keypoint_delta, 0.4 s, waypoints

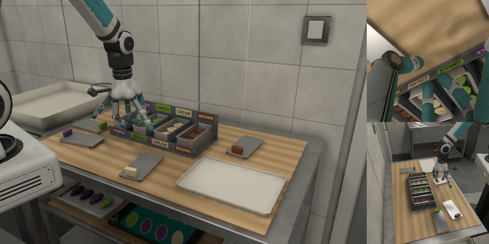R -186 373 903, 2 100 3, 47 -3 88, 29, tips 0 -23 147, 113 -37 129, 13 18 147, -13 18 147, -113 -36 129. Base. Camera 492, -1 39 92, 100 2 0

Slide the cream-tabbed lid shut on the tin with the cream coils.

R529518345502499495492502490t500500500i500500500m500500500r500500500l500500501 B500500500
